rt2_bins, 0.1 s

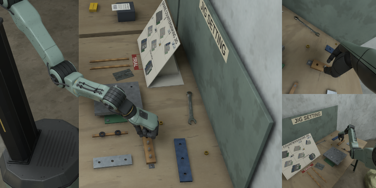R 684 -374 74, -1 1 -100, 100 3 -1, 8, tips 20 37 149, 21 75 151, 8 53 89, -13 49 80. Base. Camera 736 -1307 1223, -6 71 -70, 100 8 0

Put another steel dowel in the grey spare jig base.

0 129 127 125 128 128 128 237 128 128 128 128 128 128 128 128 128 128 128 128 128 128 128
